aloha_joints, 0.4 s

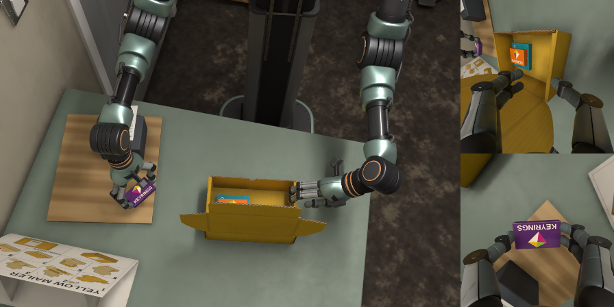R joints 13 23 76 31 -83 34, 512 -370 91, 13 14 -98, 77 -64 1, 68, tips 0 -43 145, 12 42 147, -12 42 146. L joints 20 -4 69 36 -88 -89, 526 53 128, 0 -64 -77, 0 77 -64, 44, tips 0 31 146, 12 -30 147, -12 -30 147. Torso joints 881. Base. Camera 971 -113 1278, -44 -2 -90, -6 100 1
[0.353, -0.072, 1.209, 0.628, -1.544, -1.560, 0.35, 0.000, 0.031, 0.146, 0.012, -0.030, 0.147, -0.012, -0.030, 0.147, 0.231, 0.394, 1.325, 0.537, -1.457, 0.593, 0.54, 0.000, -0.043, 0.145, 0.012, 0.042, 0.147, -0.012, 0.042, 0.146, 0.881, 0.000, 0.000, 0.000]

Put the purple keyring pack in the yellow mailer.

[0.353, -0.072, 1.209, 0.629, -1.544, -1.560, 0.35, 0.000, 0.031, 0.146, 0.012, -0.030, 0.146, -0.012, -0.030, 0.147, 0.269, 0.185, 1.461, 0.356, -1.658, 0.412, 0.43, 0.000, -0.008, 0.136, 0.012, 0.013, 0.141, -0.012, 0.013, 0.140, 0.881, 0.000, 0.000, 0.000]
